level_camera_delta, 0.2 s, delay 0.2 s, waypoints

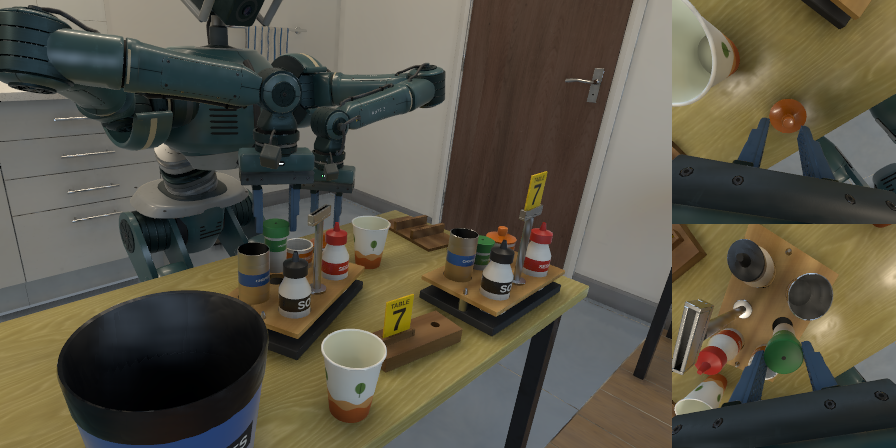R -83 288 703, 0 100 0, -97 0 -25, 43. L -3 372 941, 0 100 0, -99 0 15, 36. Base. Camera 1155, 2 37 93, 100 -5 0

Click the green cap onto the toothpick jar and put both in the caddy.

R503502498500500500489 L497504502500499500500 B500500499
